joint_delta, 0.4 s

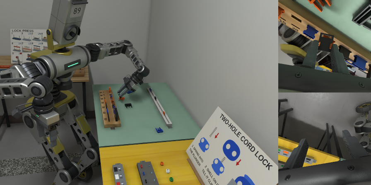R joints 138 77 -125 103 -78 100 -56, 381 -410 222, 0 0 -100, -98 17 0, 70. L joints 71 83 -87 118 -60 89 -87, 233 278 80, -51 -42 -75, 81 -53 -25, 26. Torso joints 331. Base. Camera 995 -867 790, -43 78 -45, 86 51 7

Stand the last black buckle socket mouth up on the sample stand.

R500499500500500500500500 L425659458536579492119474 B500500500
